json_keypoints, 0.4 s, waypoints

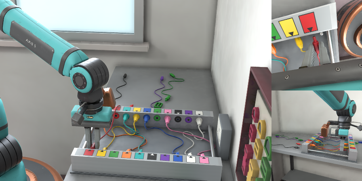R 487 -206 49, 0 0 -100, -100 0 0, 12. Camera 712 -1121 651, -10 91 -41, 99 11 0
{"arm": {"points": [486.7, -206.5, 168.8, 503.0, -206.4, 48.9, 470.6, -206.4, 48.8]}}

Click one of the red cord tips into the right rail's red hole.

{"arm": {"points": [487.0, -217.3, 169.1, 497.3, -217.2, 49.1, 477.0, -217.1, 49.1]}}
